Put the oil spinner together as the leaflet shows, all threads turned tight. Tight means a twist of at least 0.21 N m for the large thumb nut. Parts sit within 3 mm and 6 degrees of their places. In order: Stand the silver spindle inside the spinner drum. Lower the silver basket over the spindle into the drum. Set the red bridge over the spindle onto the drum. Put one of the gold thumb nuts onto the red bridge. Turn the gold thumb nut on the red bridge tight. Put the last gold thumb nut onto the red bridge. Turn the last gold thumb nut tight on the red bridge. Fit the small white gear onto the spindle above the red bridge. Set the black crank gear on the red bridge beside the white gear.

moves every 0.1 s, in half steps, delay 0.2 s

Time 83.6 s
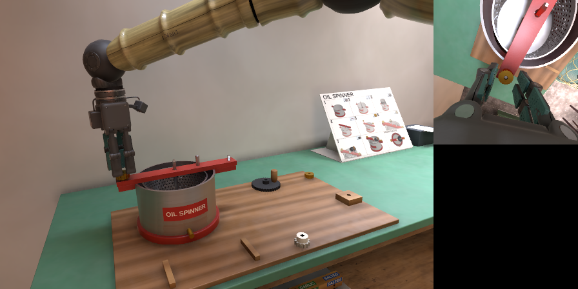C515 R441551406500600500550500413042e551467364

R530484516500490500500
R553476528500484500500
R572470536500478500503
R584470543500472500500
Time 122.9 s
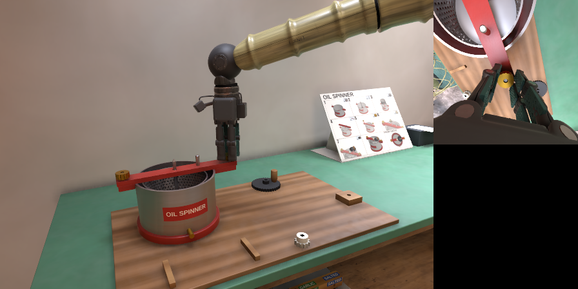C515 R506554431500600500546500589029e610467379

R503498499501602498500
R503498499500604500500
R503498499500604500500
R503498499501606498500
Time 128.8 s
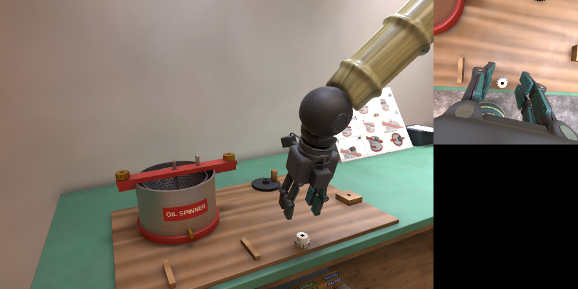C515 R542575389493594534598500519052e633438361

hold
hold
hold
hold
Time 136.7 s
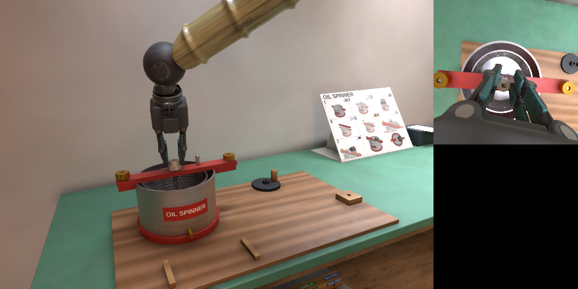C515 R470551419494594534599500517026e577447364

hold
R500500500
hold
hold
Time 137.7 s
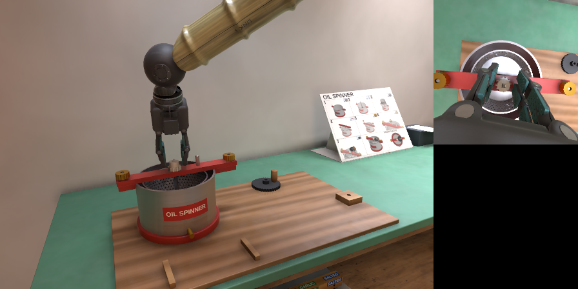C515 R470551419494594534599500517042e577447365

R500494500
R498490499
R498484499
R501476498
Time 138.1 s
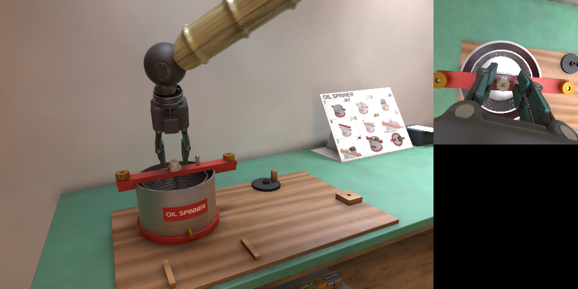C515 R470550419494594534599500517042e578447364

R501480498
hold
hold
hold
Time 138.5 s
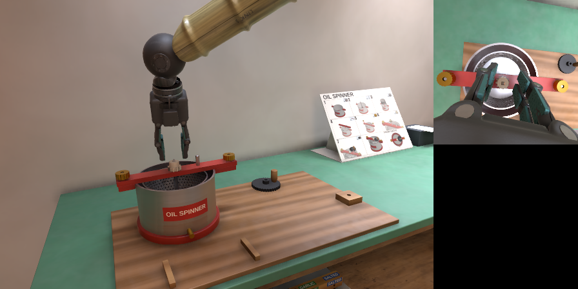C515 R470546419494594534599500517042e579445364

R500498500
hold
hold
hold
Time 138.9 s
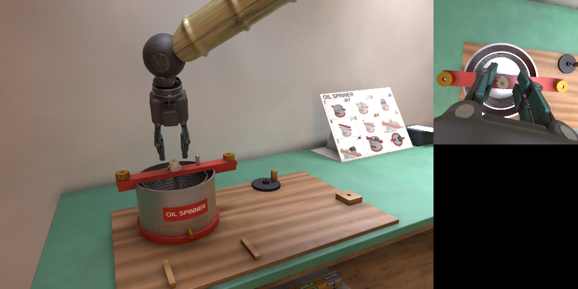C515 R470546419494594534599500517042e579445364

R512492507500498500500
R524484514500496500500
R537476521500492500500
R548476526500490500503
R560480533500490500500
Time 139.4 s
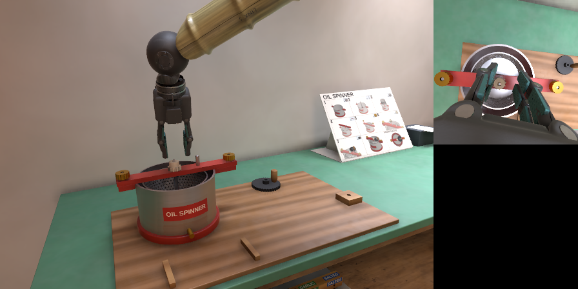C515 R474544421493594534598500519042e584444365

R570488541500488500505
R580496547500484500500
R587502550500484500500
R591504552500484500500
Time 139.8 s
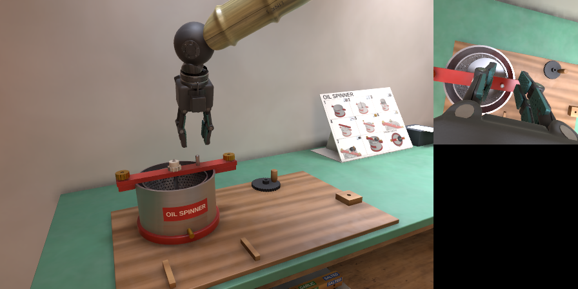C515 R488540429490594533596500528048e601445368

R590510549500482500504
R588520549501484498500
R586528550501484498500
R582540548500484500500
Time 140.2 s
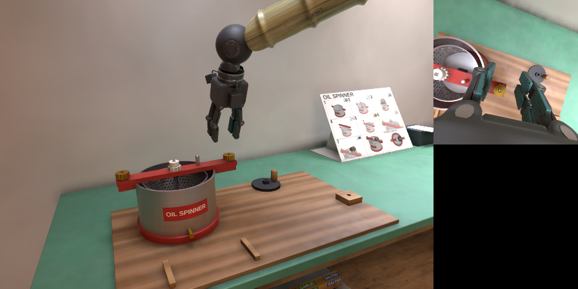C515 R508542441485594532591500541052e620451371

R579548545500486500500
R574556541500486500500
R569562538500486500500
R569566538500488500500
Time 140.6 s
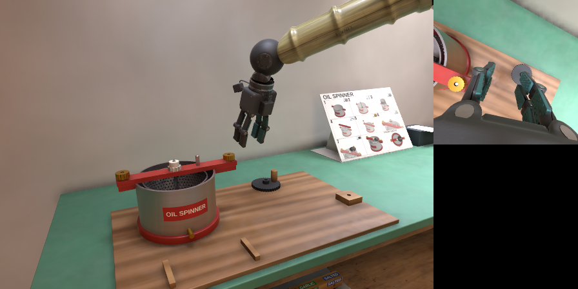C515 R528553452482594530585500552052e634461374

R569562538500488500500
R562556534500488500500
R552548527502490501500
R532534517502494501500
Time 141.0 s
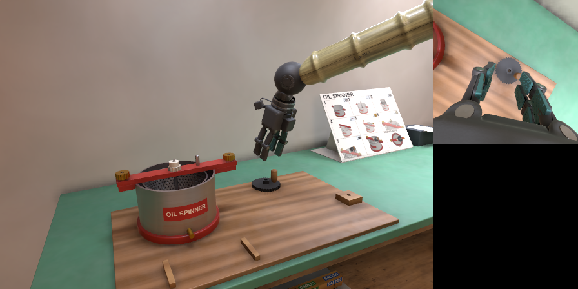C515 R542566460479594528580500559052e644472376

R518522509
R507514505
R500508500501500498500
hold
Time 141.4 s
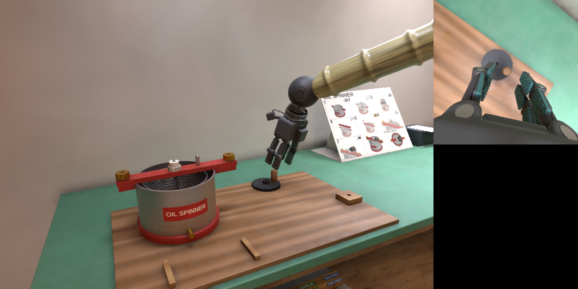C515 R548573464478594527578500563052e647476376

hold
hold
hold
R500500500
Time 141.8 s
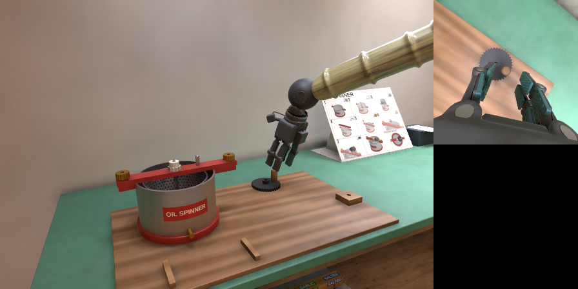C515 R548574464478594527578500563052e646476376

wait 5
R499500497
hold
hold
hold
R499510497500500500494
R499524497500500500485
R499536497
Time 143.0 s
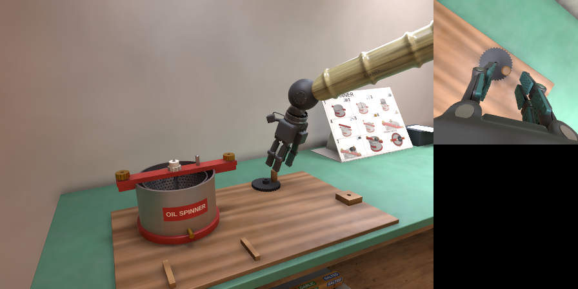C515 R548575464478594527578500563051e646476376

R499542497
R499534497
R499524497
R498514499
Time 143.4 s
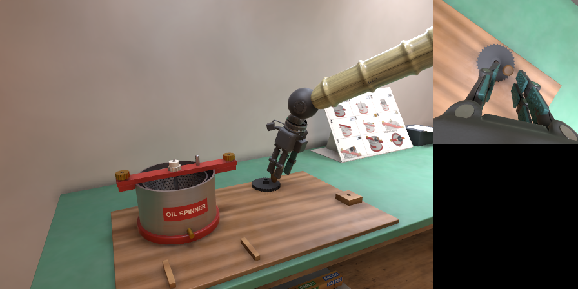C515 R548583463478594527578500563037e645480378

R500508500500500500497
hold
hold
R499498497500500500476
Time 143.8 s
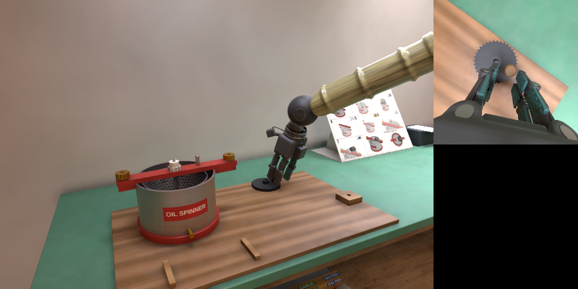C515 R548586464478594527578500563034e644481378

hold
R498498499
hold
hold
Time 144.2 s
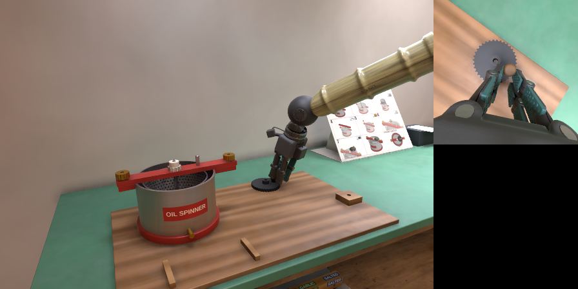C515 R548586464478594527578500563021e644481378

hold
R499486497
R497474497
R489460491
R479448483500498500500
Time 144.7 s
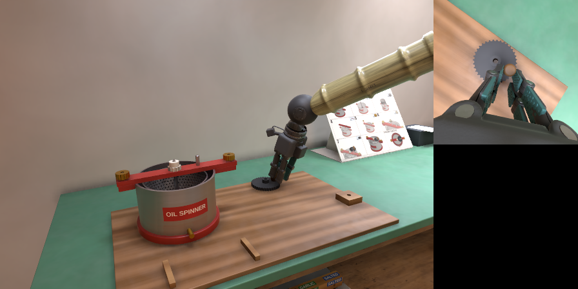C515 R548584463478594527578500563021e645480378

R469430475
R461412467
R457406463
R455406462500498500500
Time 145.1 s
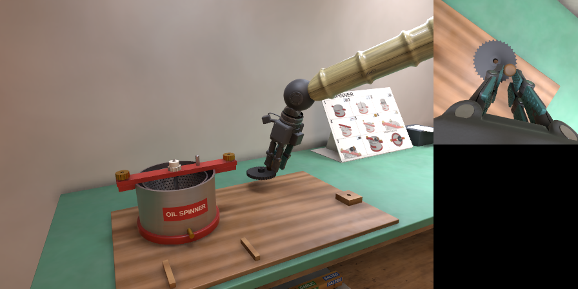C515 R542569458478594527577500563021e645472375

R454406464e487450484
R454408464
R447416455500498500500
R437428449
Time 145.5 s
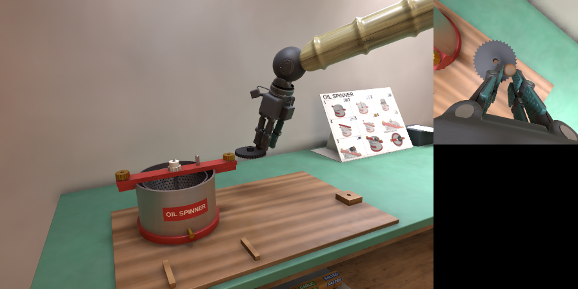C515 R532548450478594527577500564021e642461372

R428446443500498500500
R423464439
R421486434500496500500
R421500434
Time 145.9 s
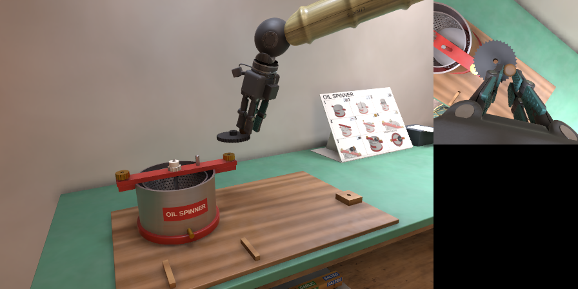C515 R517536438478594527576499565021e633453370

R428510443499498502500
R441514453497498501500
R457514463
R468512472499498502500
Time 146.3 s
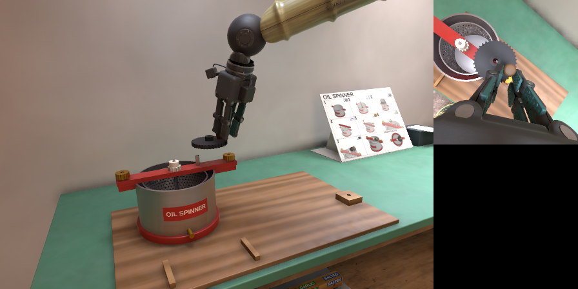C515 R501538425477594526575500567021e622449370

R481508484
R490504492
hold
R499498497
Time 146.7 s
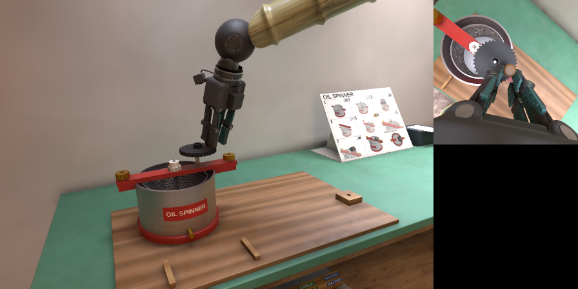C515 R497540422477594525574500567021e618449370

R499498497
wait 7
R499502497
R499504497502498501500
R498508499
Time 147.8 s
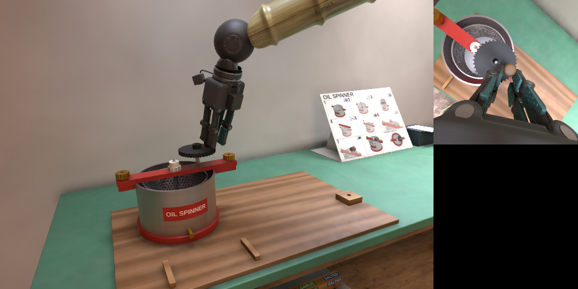C515 R496540421476594525574500567021e618449370

R500510500500500500500
R500510500
R500510500
R501510498
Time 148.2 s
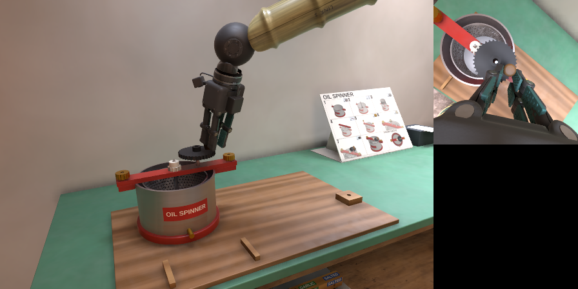C515 R496542421476594525574500568021e618450370

R501508498
R499508497
R499510497
R498510499
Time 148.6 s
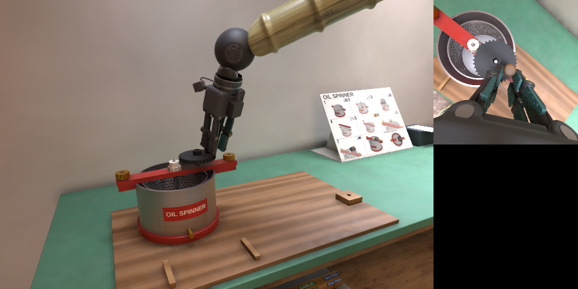C515 R496545421476594526574500568021e617450371

R500508500
R501508498
R501508498
R499508497
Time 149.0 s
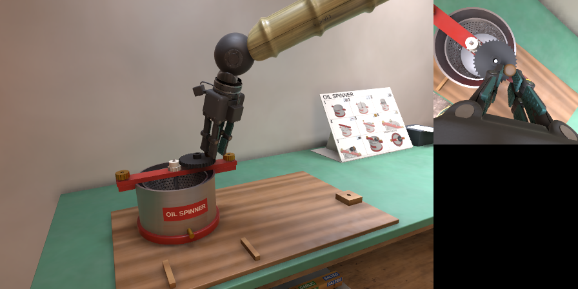C515 R496547421476594526574500568021e617451371

R499510497
R498510499
R501498498
hold
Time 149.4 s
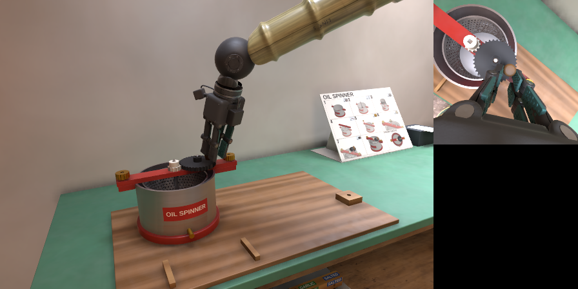C515 R496549421476594526574500567021e616452372

hold
hold
hold
hold
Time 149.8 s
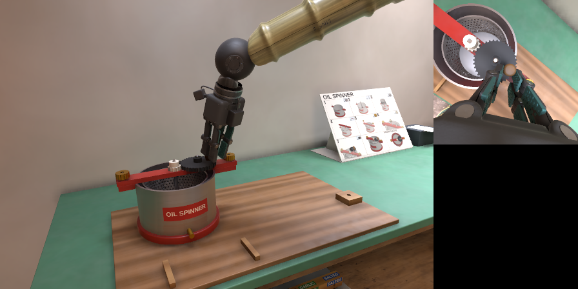C515 R496549421476594526574500568021e616452372

R498498499500500500511
hold
hold
R501500498
hold
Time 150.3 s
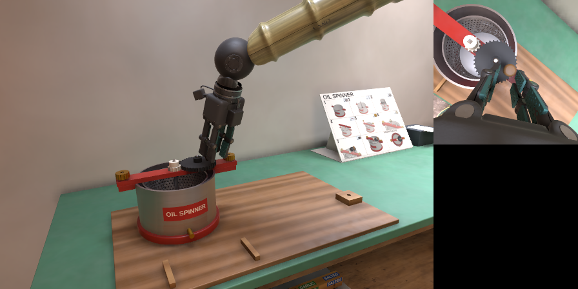C515 R496549421476594526574500568032e616452372

R500490500
R498476499500500500503
R499462497
R497454497500500500511
